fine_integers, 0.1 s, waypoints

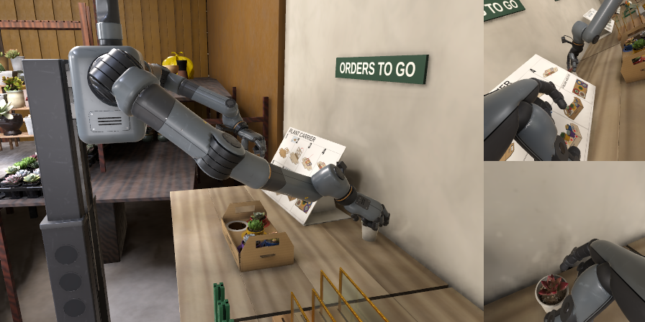R 773 -195 68, 36 45 -82, 72 -69 -7, 45, tips 17 5 124, 27 88 125, 6 44 75, -13 40 66. L 529 249 165, 13 -27 -95, -57 76 -30, 39, tips 17 -9 116, 27 -84 117, 6 -43 74, -13 -40 67. Base. Camera 178 -1102 540, 21 94 -26, 98 -22 -1
77329,-19498,6795,-25327,-10495,-7638,4462,1691,476,12352,2728,8773,12525,560,4403,7480,-1309,3996,6617,52857,24908,16492,-9572,29142,-4702,3868,1739,-870,11554,2722,-8440,11663,560,-4335,7447,-1312,-4049,6686,0,0,0

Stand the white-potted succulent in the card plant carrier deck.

77938,-18783,5455,-25265,-10544,-7581,4489,1699,407,12349,2709,8773,12522,560,4403,7490,-1333,4020,6563,52790,24870,16469,-9431,29207,-4597,3849,1744,-848,11550,2685,-8441,11667,560,-4336,7457,-1321,-4064,6644,-9,-1,-2
